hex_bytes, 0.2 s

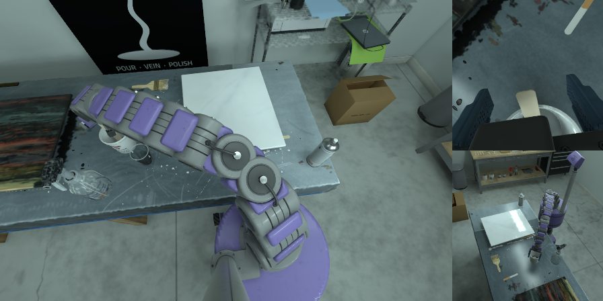R -536 652 463, -49 80 34, 58 0 82, 94. Base. Camera 806, 0 90 44, 100 0 0

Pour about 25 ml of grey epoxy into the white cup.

800800800800800800000800800800
